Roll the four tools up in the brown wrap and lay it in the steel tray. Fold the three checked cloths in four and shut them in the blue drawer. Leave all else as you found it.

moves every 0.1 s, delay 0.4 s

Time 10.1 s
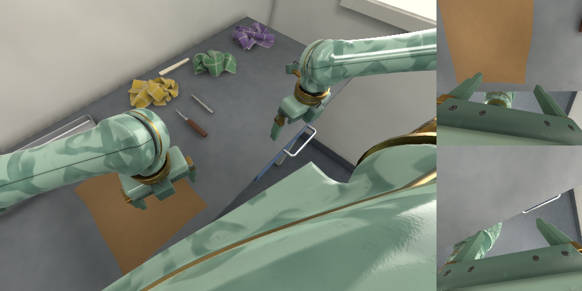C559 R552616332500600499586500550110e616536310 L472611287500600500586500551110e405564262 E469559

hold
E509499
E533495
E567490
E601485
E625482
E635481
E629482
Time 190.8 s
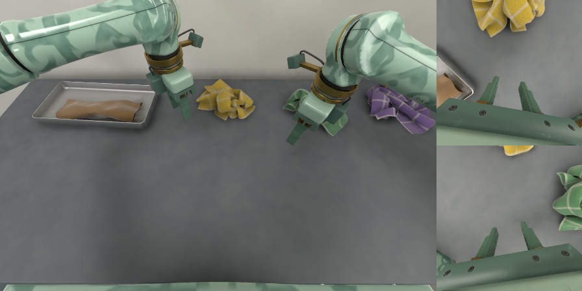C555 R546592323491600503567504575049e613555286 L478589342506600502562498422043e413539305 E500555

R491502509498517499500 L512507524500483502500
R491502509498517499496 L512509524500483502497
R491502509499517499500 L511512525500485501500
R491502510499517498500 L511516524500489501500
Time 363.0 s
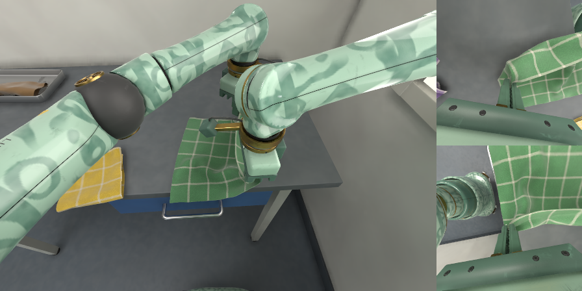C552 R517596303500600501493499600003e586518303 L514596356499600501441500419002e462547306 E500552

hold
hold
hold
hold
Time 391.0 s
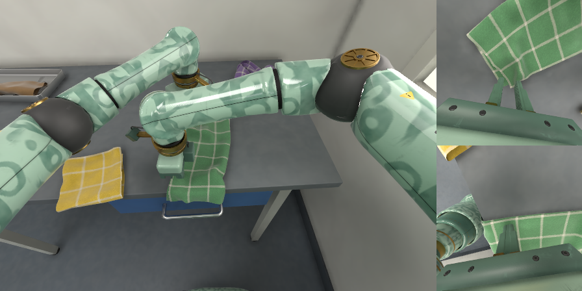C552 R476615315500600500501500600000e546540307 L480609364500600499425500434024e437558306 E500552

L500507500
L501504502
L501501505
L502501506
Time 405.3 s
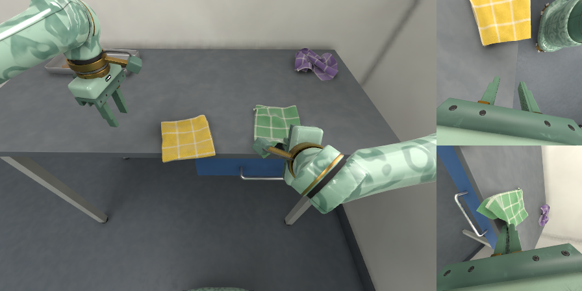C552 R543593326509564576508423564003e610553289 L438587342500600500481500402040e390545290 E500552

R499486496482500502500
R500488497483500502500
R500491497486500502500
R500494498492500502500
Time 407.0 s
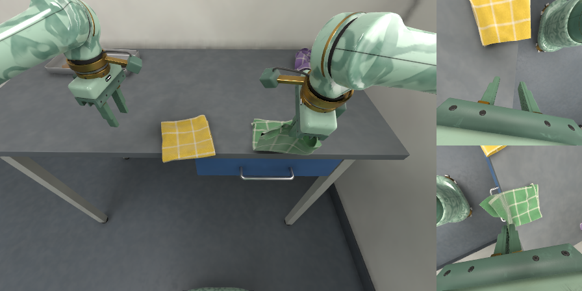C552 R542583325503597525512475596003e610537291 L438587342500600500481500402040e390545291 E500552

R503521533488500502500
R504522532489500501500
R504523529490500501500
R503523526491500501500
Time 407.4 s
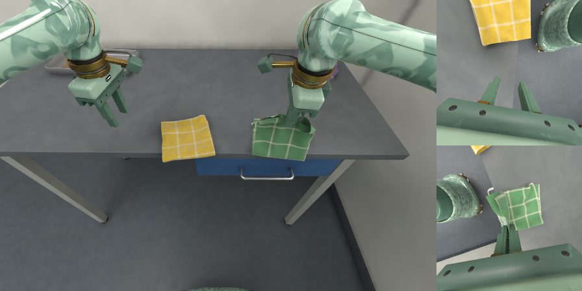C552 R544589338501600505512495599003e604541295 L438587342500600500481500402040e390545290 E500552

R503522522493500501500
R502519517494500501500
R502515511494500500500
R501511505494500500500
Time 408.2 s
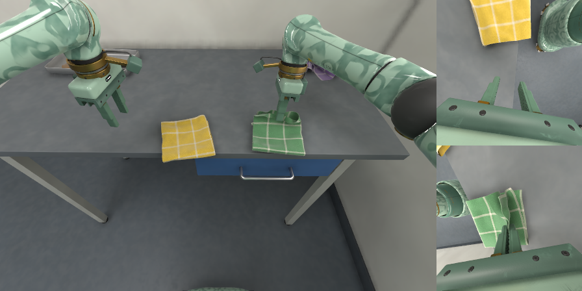C552 R546606359496597476512525596003e578549306 L438587342500600500481500402040e390545290 E500552

hold
R499503496
R499507492
R500510490
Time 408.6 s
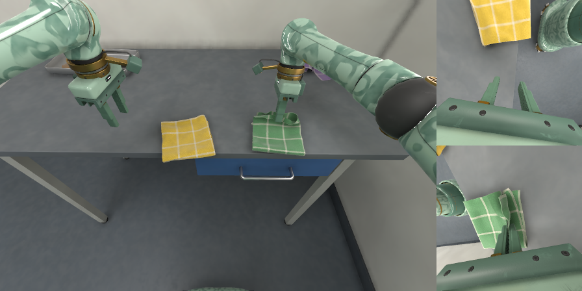C552 R546608359496596473512528595003e574550306 L438587342500600500481500402040e390545291 E500552

R500509492
R499509494
R499508497
R500506499
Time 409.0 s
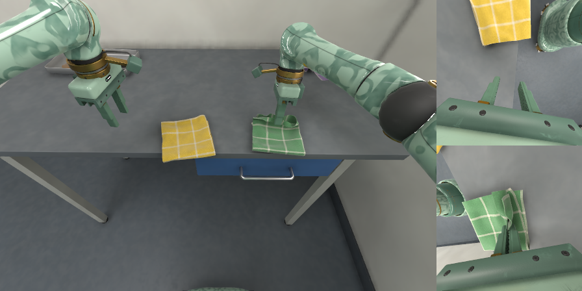C552 R546610357497596473512527595003e576551306 L438587342500600500481500402040e390545290 E500552

R500506499
R500506496
R501506494
R501505492
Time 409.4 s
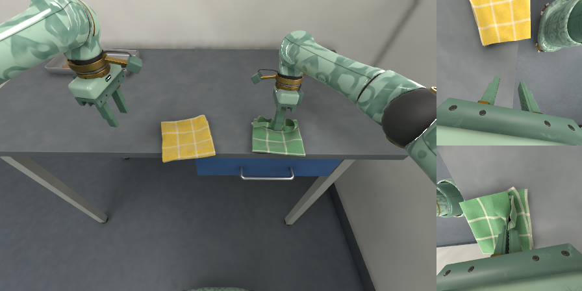C552 R546613356496596473512528595003e579553305 L438587342500600500481500402040e390545291 E500552

R501505491
hold
hold
R500501499
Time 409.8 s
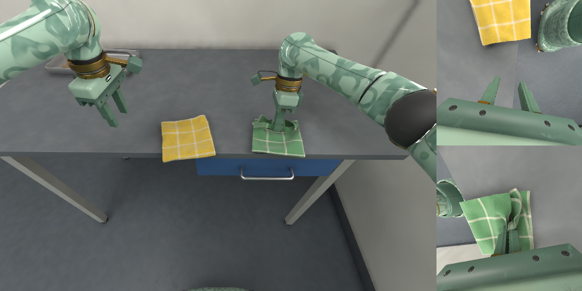C552 R545614354496596473511527596003e580554305 L438587342500600500481500402040e390545291 E500552

R500501499
hold
R500500499
R500494500
R501489502500500500511
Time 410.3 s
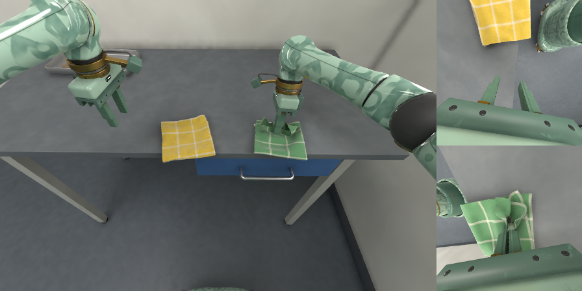C552 R545615352496596473512527595003e582554304 L438587342500600500481500402040e390545291 E500552

R501489503
R501492504500500500521
R501495507503500499500
R501496509506500499506
R501497514509500499500
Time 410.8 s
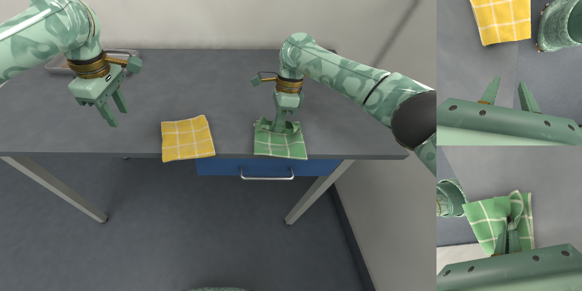C552 R546613353496596473512527595009e582553304 L438587342500600500481500402040e390545290 E500552

R502498519511500499500
R502499521512500499500
R503500520512500498500
R503497518511501498500
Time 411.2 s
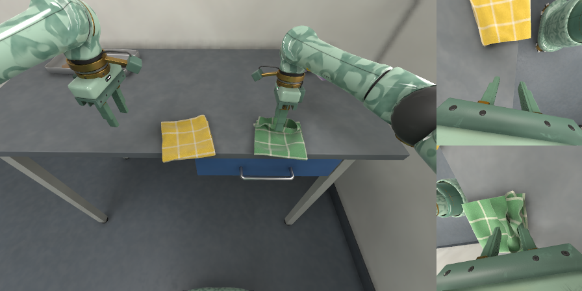C552 R546610356497597477512524596036e582552304 L438587342500600500481500402040e390545290 E500552

R502491515508500499500
R503479509505500500500
R506469502
R513465496
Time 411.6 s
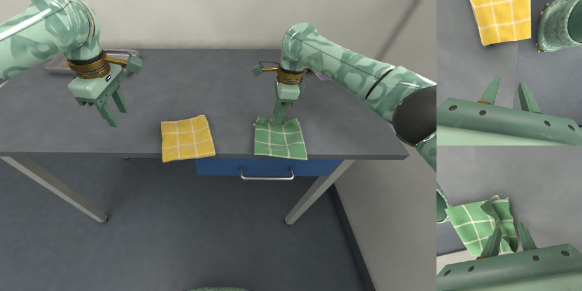C552 R547610364499600492512508599036e582552304 L438587342500600500481500402040e390545290 E500552

R519467491
R526474486
R531480482
R532486481
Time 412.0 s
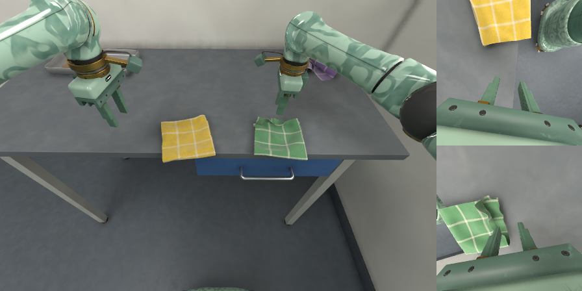C552 R548602368500600500513500599036e584548304 L438587342500600500481500402040e390545290 E500552

R530488482
R526490484
R522492486
R512496491
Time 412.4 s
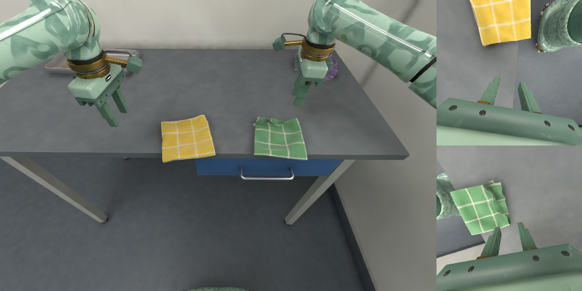C552 R558591363500600501513499599036e595543300 L438587342500600500481500402040e390545290 E500552

hold
R500500499
hold
hold
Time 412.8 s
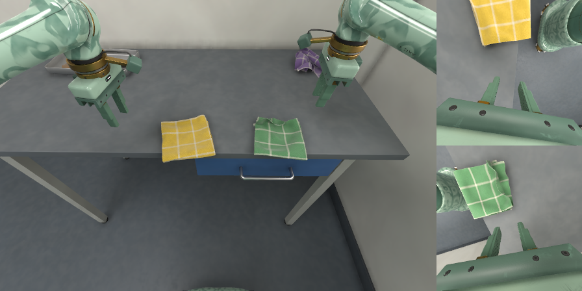C552 R569587357500600501513500599036e606541294 L438587342500600500481500402040e390545290 E500552

hold
B502499499
B505498498
B507496498
B508495497
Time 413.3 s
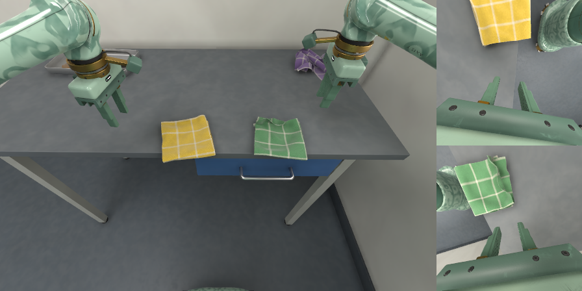C552 R570587356500600500513500599036e607541294 L438587342500600500481500402040e390545290 E500552

B509495496
B511494495
B513493495
B514492494
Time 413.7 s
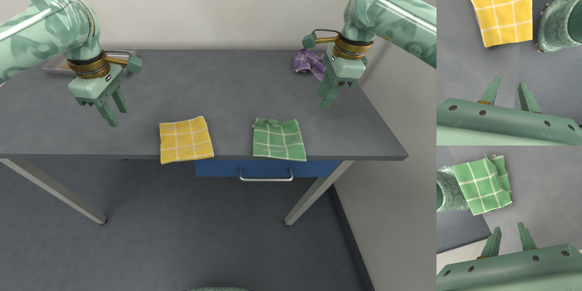C552 R570587356500600500513500599036e607541294 L438587342500600500481500402040e390545290 E500552

B516491493
B518490493
B519489492
B520488492
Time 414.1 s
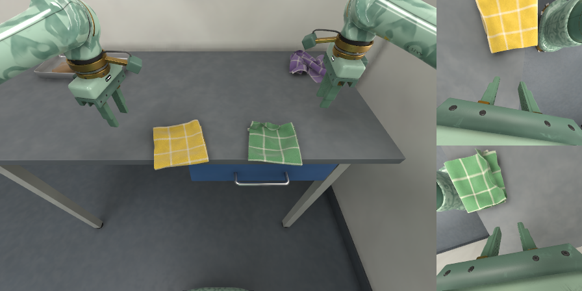C552 R570587356500600500513500599036e607541294 L438587342500600500481500402040e390545291 E500552

B521488491
B522487491
B522487491
B524486491
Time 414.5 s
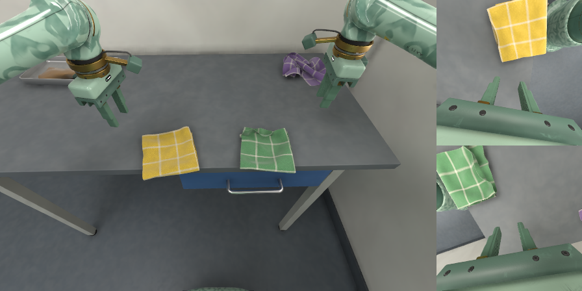C552 R570587356500600500513500599036e607541294 L438587342500600500481500402040e390545290 E500552

B524486490
B525486489
B525486489
B526485490
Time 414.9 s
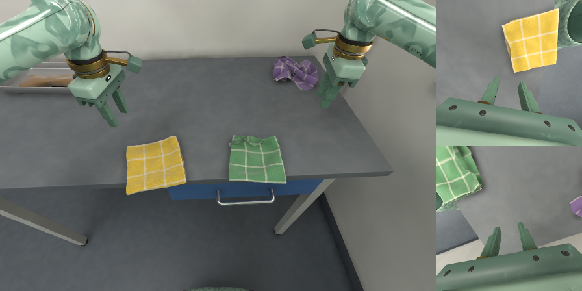C552 R570587356500600500513500599036e607541293 L438587342500600500481500402040e390545290 E500552

B526485490
B525485489
B525485489
B525486490
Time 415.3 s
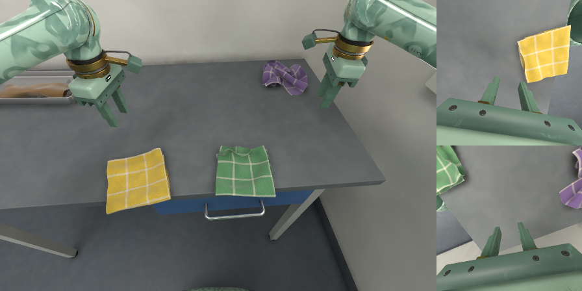C552 R570587356500600500513500599036e607541294 L438587342500600500481500402040e390545291 E500552

B525486490
B524486490
B524486490
B523487490
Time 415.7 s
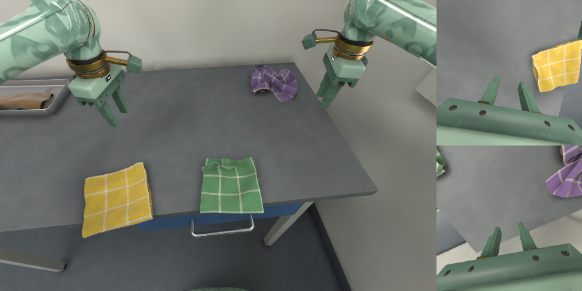C552 R570587356500600500513500599036e607541294 L438587342500600500481500402040e390545291 E500552

B522488491
B520488492
B519489492
B519489492
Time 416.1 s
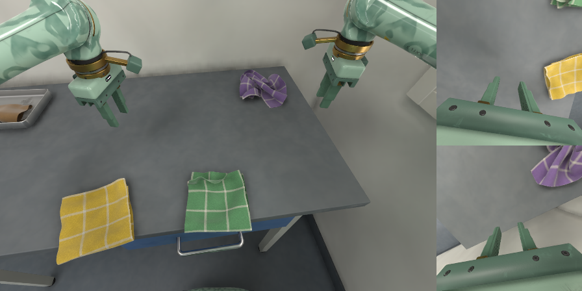C552 R570587356500600500513500599036e607541294 L438587342500600500481500402040e390545290 E500552

B518490493
B516491494
B514492494
B512493495
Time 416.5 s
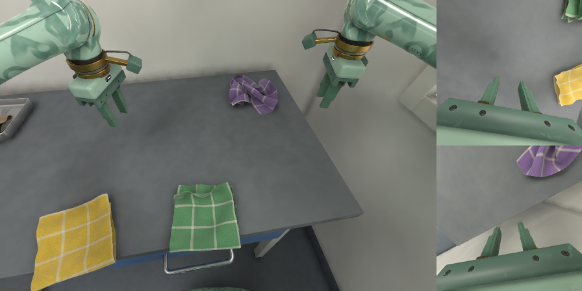C552 R570587356500600500513500599036e607541294 L438587342500600500481500402040e390545290 E500552

B511494495
B509495496
B508496497
R500499499 B506496498
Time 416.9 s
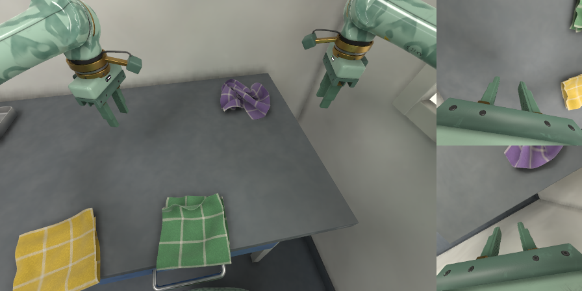C552 R570587356500600500513500599036e607541293 L438587342500600500481500402040e390545290 E500552

B504497498
hold
hold
hold
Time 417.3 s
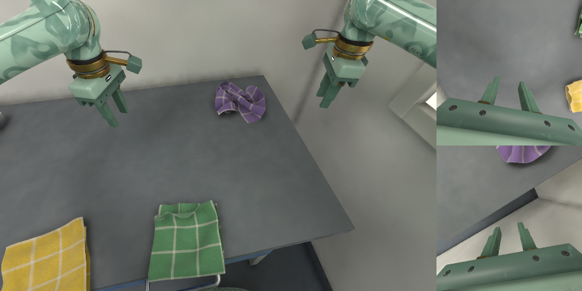C552 R570587356500600500513500599036e607541293 L438587342500600500481500402040e390545290 E500552

hold
hold
L509500503501493500500
L518501507501485499500
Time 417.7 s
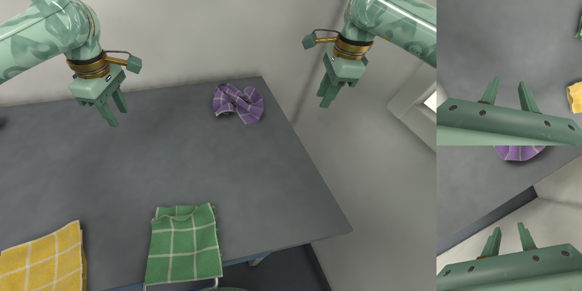C552 R570587356500600500513500599036e607541294 L438587342500600500481500402040e390545290 E500552

L523502510501482499500
L523503510502482499500
L522502509502482498500
L522502509502482498500
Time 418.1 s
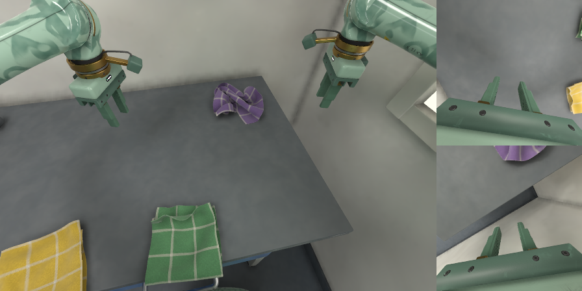C552 R570587356500600500513500599036e607541294 L440587343500600501484501401040e390545291 E500552

L522502510502482498500
L523502510502482499500
L522502509502482499500
L522502509502482498500
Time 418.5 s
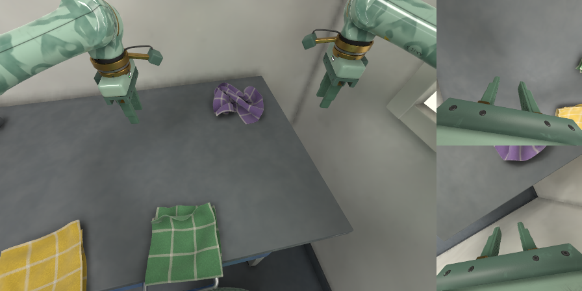C552 R570587356500600500513500599036e607541294 L449588347502600502510502401040e397544296 E500552

L522502509502482498500
L522501509502482499503
L522501510502482499500
L522502510502482498500
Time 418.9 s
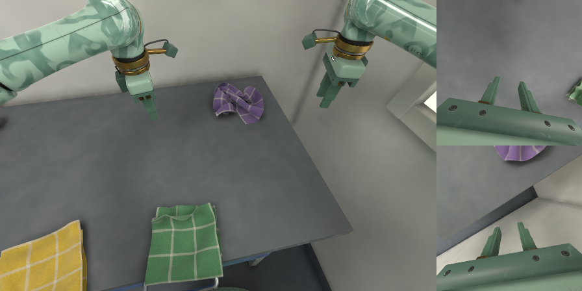C552 R570587356500600500513500599036e607541293 L458589351502600505536504407040e404543300 E500552

L522502509502483498500
L522502509502483499500
L522502509502482499500
L522502510502482498500
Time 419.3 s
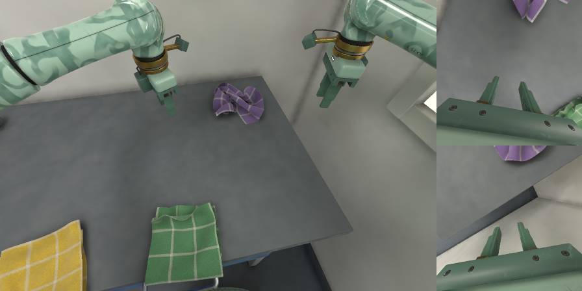C552 R570587356500600500513500599036e607541294 L468590355502600508559505420043e412542304 E500552

L521502510502482498500
L521503509502482498500
L522503509502482499500
L522504510502483499500
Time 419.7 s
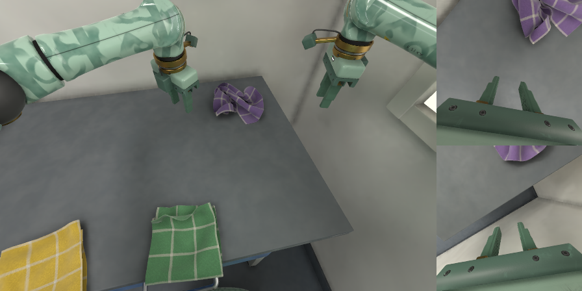C552 R570587356500600500513500599036e607541294 L477591359502599510578505438043e421541307 E500552

L521505510502483499500
L520506510502482498500
L519507510503482498500
L518509510503482498500
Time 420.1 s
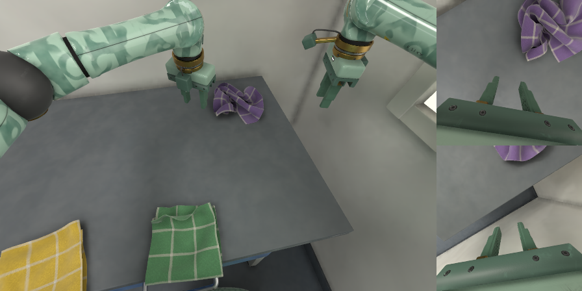C552 R570587356500600500513500599036e607541294 L486593363501599513592504460043e431540309 E500552

L518511510502482499500
L519511510502482499500
L519511511502483498500
L516510510502484498500
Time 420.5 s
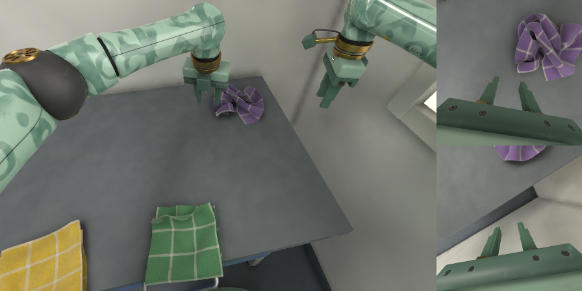C552 R570587356500600500513500599036e607541294 L494596368499599515599503485043e443541309 E500552

L510506506502490499500
hold
hold
L499500500500500500500
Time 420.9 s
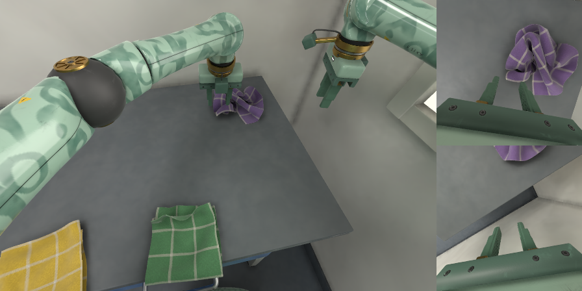C552 R570587356500600500513500599036e607541294 L502601372497599516599501511043e459543307 E500552

hold
hold
L501505500500500500497
L501512501
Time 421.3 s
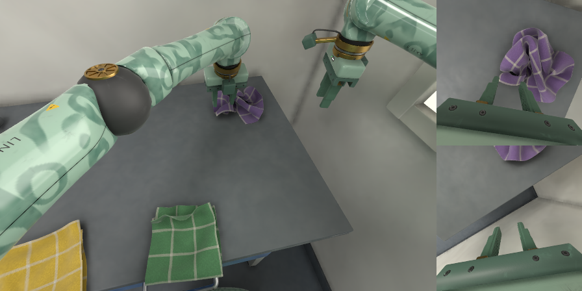C552 R570587356500600500513500599036e607541294 L505602374496598517598500520043e466543305 E500552

L501515501501500500496
L501514501e522507490
L499513500
L500512497
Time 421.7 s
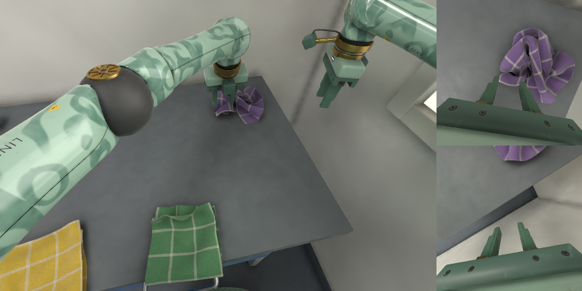C552 R570587356500600500513500599036e607541294 L505603374496599517598500521042e468544304 E500552

L500509499
L499509499
L499507498
L499504499
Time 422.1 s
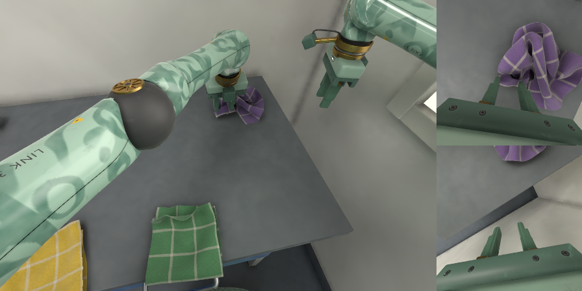C552 R570587356500600500513500599036e607541294 L505610374496599517598500521038e475547300 E500552

L499501500
hold
hold
hold
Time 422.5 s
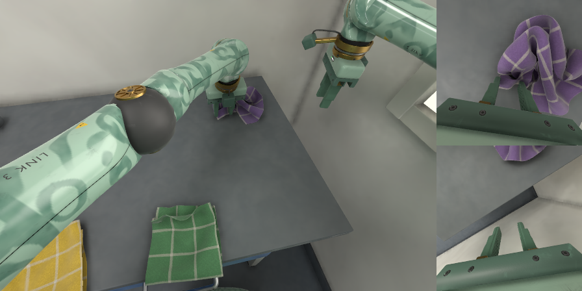C552 R570587356500600500513500599036e607541294 L505614374496598517598500521038e474549300 E500552

hold
L500499500
L500498500
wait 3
L502499502503500501492e484504506
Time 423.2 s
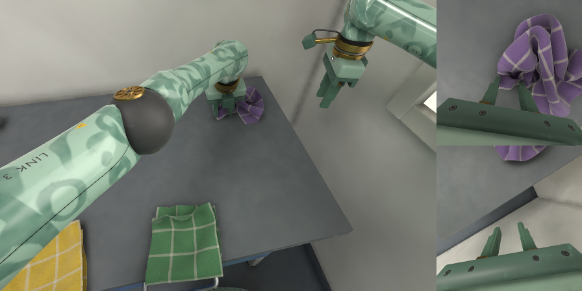C552 R570587356500600500513500599036e607541294 L505614374496598517598500521038e474549300 E500552

L503499501506500501500e469507512
L501502500505500501500
L500503499
L501503499
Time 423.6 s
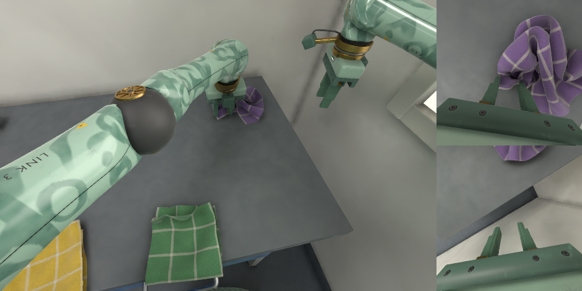C552 R570587356500600500513500599036e607541294 L505614374496598518598500521038e474549300 E500552

hold
L500500499500500500503
hold
L499500500500500500497
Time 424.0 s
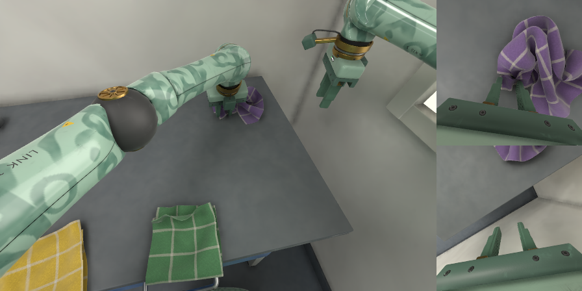C552 R570587356500600500513500599036e607541294 L505615375495597523598500521030e467551303 E500552

hold
hold
hold
hold
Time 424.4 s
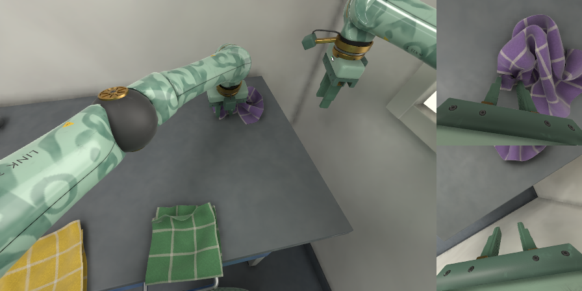C552 R570587356500600500513500599036e607541294 L505615374495597523598500521033e467551303 E500552

L500500499500500500497
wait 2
L500500500
L500500500500500499494
hold
